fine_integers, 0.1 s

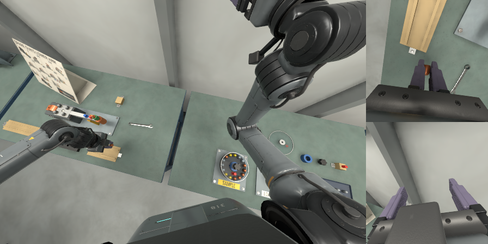R 538 -240 669, 99 0 -14, 0 -100 0, 94. L 390 380 124, 0 0 -100, 96 -27 0, 15. Base. Camera 211 -11 825, 30 -7 -95, -21 -98 0
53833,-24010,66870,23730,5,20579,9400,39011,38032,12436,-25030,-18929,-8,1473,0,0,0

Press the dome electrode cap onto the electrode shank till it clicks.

53827,-24029,66856,23727,0,20571,9400,42234,39267,15030,-24069,-22167,2508,0,2,-2,1
